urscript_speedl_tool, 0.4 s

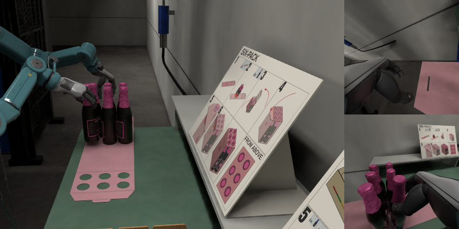R -303 369 1185, 30 75 58, 89 0 -46, 34, tips 15 21 124, 21 68 125, 3 71 125. L -298 428 1489, -5 100 -7, -55 -9 -83, 56, tips 15 -12 124, 21 -82 126, 4 -82 125. Base. Camera 540, 0 33 94, 100 -2 0

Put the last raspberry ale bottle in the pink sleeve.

speedl(in_tool([-0.002, 0.008, 0.026, 0.00, 0.00, 0.00]), a=5) # right
rq_move(204) # right
set_thumb([0.000, 0.000, 0.000]) # right
set_index([0.000, 0.000, 0.000]) # right
set_middle([0.000, 0.000, 0.000]) # right
speedl(in_tool([0.000, 0.000, 0.000, 0.00, 0.00, 0.00]), a=5) # left
rq_move(107) # left
set_thumb([0.000, 0.000, 0.000]) # left
set_index([0.000, 0.000, 0.000]) # left
set_middle([0.000, 0.000, 0.000]) # left
set_base([0.000, 0.000, 0.000])
